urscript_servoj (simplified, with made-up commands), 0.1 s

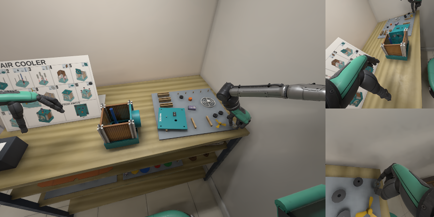R joints 94 59 -123 82 74 -91 151, 419 -486 31, -2 -3 -100, -55 -84 4, 9, tips 15 30 124, 16 63 125, 7 44 69, -10 40 61, -21 39 56. L joints 48 63 -35 87 100 -77 -35, 502 321 192, -13 -11 -98, -64 77 0, 96, tips 15 12 123, 21 -106 124, 4 -106 125, -13 -107 122, -28 -104 102. Torso joints 311. Base. Head -14 41. Camera 109 -20 550, 69 -18 -70, -23 -97 1
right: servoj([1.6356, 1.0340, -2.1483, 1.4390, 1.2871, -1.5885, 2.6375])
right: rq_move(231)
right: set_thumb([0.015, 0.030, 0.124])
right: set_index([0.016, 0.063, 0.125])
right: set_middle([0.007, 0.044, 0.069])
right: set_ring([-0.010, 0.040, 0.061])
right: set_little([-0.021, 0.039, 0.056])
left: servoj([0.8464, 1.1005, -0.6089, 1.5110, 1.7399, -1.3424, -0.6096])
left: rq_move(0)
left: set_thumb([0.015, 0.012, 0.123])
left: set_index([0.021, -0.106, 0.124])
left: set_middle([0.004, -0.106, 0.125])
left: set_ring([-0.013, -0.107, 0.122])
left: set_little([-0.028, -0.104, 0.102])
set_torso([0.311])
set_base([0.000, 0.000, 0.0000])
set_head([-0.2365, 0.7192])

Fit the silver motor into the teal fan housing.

right: servoj([1.6689, 1.0609, -2.1373, 1.4746, 1.2819, -1.6285, 2.6301])
right: rq_move(255)
right: set_thumb([0.016, 0.040, 0.121])
right: set_index([0.017, 0.054, 0.123])
right: set_middle([0.007, 0.044, 0.067])
right: set_ring([-0.010, 0.040, 0.059])
right: set_little([-0.021, 0.039, 0.055])
set_head([-0.2348, 0.7188])
